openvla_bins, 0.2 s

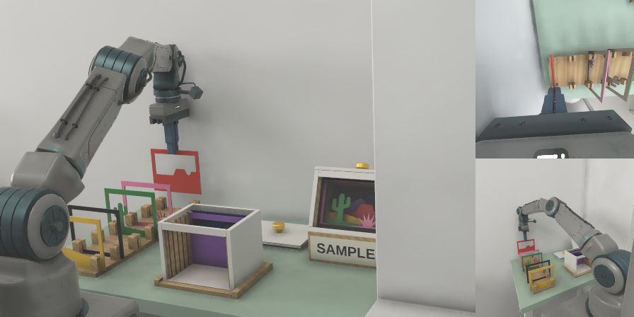R -163 -24 1794, 7 97 23, -46 24 -85, 2. Base. Camera 1420, -7 -97 -23

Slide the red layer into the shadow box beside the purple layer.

139 103 104 128 128 128 1 128 128 128
